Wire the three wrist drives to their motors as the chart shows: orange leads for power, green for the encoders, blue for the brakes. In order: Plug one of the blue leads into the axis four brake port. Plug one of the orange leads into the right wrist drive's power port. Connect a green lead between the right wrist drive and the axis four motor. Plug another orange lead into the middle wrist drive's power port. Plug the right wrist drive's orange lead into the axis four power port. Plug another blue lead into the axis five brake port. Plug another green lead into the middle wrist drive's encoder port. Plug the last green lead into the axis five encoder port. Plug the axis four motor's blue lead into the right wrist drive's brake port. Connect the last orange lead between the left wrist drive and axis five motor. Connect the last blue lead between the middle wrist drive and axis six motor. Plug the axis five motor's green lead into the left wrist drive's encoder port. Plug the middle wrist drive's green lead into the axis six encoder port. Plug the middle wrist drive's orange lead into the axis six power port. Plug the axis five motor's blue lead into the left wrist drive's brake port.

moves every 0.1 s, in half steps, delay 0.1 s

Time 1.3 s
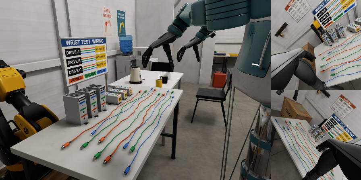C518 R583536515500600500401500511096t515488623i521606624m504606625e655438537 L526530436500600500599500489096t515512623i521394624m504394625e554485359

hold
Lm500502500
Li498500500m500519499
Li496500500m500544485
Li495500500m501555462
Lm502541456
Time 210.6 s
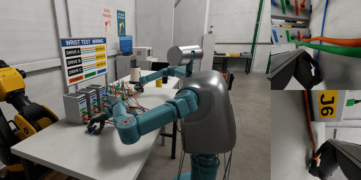C518 R512631660537570561414500552005t518531606i519560608m506543572e584573623 L437632463468571437589500455002t518466606i519441607m507457573e492596412

R500488500498500502500t502518491i503482490m500500497 L500492500500502500500t501487493i502515492m500500497
R498468500495502505500m500500497 L500474500498506500500t502486492i501516490m500500497
R499446494489504512500m500500497 L500452500500514500500t502487493i501515491m500500497
R504436482482508518500i503482488m500500497 L502440502500524498500t501491495i500511493m500500497
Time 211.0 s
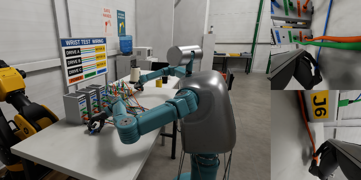C518 R511626660534574557415498553004t518532607i519560609m506543569e586571623 L437627464465571438587500451002t518466606i519442608m507457569e492594411

R507436471478508524500 L503440505500530498500t501495497i501507496m500500497
R506444462475510527500t501518489m500500497 L504446509500532498500m500500497
R507450459475510527500 L506450510500532498500m500500497
R508452457475510527500e536482504 L506450510500534498500t500493497i501509496
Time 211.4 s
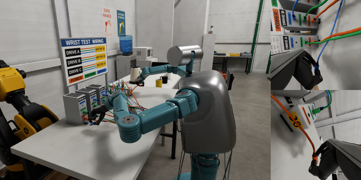C518 R512614652523588542420492559004t519532607i519560609m506543565e594568625 L438616466453571448574499433002t519466606i519442608m507457565e494589404

R508452455475510527500m500501498 L504450509500534498500t500492496m500499498
R508452455474510527500 L504450511500532498500
R508454457474510525500 L504452511502532498500t500490495i502510495m500499499
R506454456476508525500 L504450511502534498500m500499499
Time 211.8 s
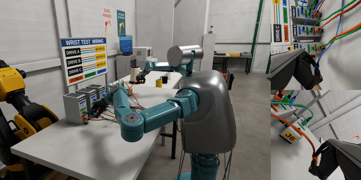C518 R513605642507597524426489566005t519532607i519560609m506544563e601566625 L438605468443572461556498417003t519466606i518442608m507456563e497584399

R506454454475508527500 L506450510500534498500t500491496i502509495
R504458454474510527500 L506452512500532498500
R500464453474510527500 L505456513500532498500e507478487
R494468452475510527500 L505458515500532498500
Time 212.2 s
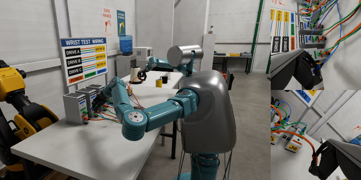C518 R514596631488599507433487573005t519532607i519560609m506544563e606566626 L439595472436573476534498406003t518466607i519442608m507455562e498580396

R486474452475508527500 L506462520501534496500
R480480452475508527500 L507468522501534496500
R475490455474510525500e502498500 L505478526502532498500t500490495
R469498462474510527500e498500500 L500484527502532498500t500491495
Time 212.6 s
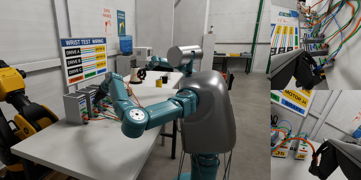C518 R509592621469595491441489580005t519532607i519560609m506544563e608566626 L440589477434574492511499401003t518466607i519442608m507455562e498578396

R465506474475508527500 L496490528500534498500
R462516485475508527500 L493498531500534498500
R463518500475510527500 L489504532500532498500
R464522513475510527500 L483510531500532498500
